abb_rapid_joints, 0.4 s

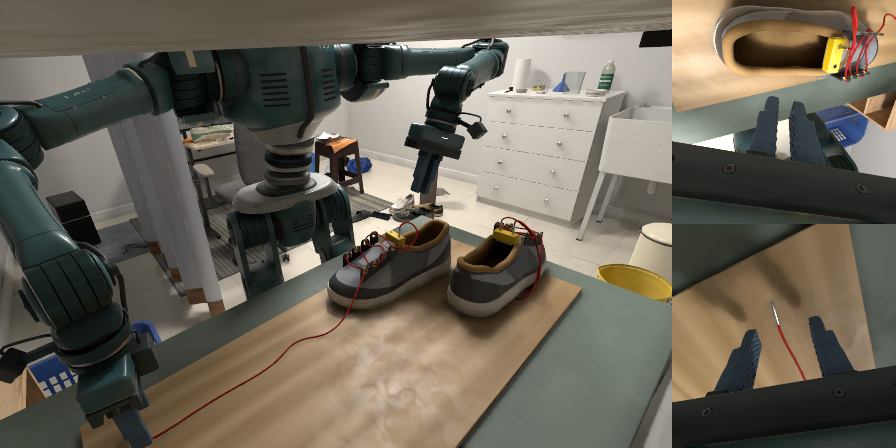R joints 66 67 -88 83 -96 69 -71, 453 -437 46, 0 2 -100, -100 3 0, 48. L joints 89 61 -97 129 -87 65 -123, 345 147 186, 0 -35 -94, -16 -92 34, 12. Torso joints 495. Base. Camera 832 -354 447, -77 46 -45, 53 85 -6
T_ROB_R: MoveAbsJ [66.4,66.5,-88.4,82.8,-96.1,68.8,-70.9], vmax, fine, tool0;
T_ROB_R: g_MoveTo 47.6;
T_ROB_L: MoveAbsJ [88.7,60.7,-96.8,129.0,-87.3,65.4,-123.0], vmax, fine, tool0;
T_ROB_L: g_MoveTo 12.4;
Set_torso [494.7];
Set_base [0.0,0.0,0.0];

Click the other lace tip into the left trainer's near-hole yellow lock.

T_ROB_R: MoveAbsJ [66.1,65.9,-88.4,82.1,-96.3,68.4,-71.0], vmax, fine, tool0;
T_ROB_R: g_MoveTo 16.1;
Set_base [0.1,0.1,0.0];
